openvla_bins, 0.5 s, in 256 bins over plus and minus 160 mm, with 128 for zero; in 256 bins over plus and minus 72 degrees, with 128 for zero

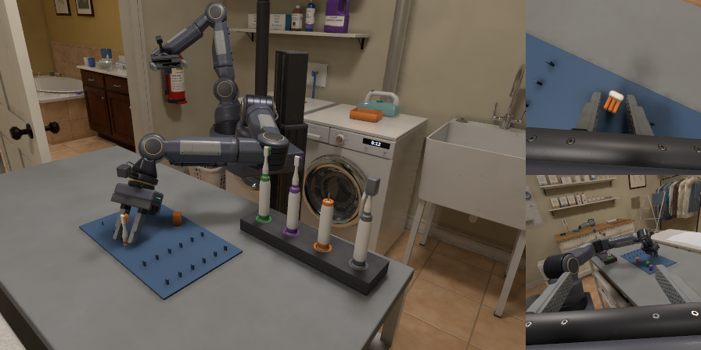R -369 -434 1399, 41 44 -80, -91 21 -35, 110. L -328 147 836, -24 95 -19, -94 -17 31, 32. Base. Camera 502, 3 -92 -40

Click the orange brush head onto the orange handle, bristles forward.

128 128 128 128 128 128 255 128 127 128 128 127 128 0 128 128 128
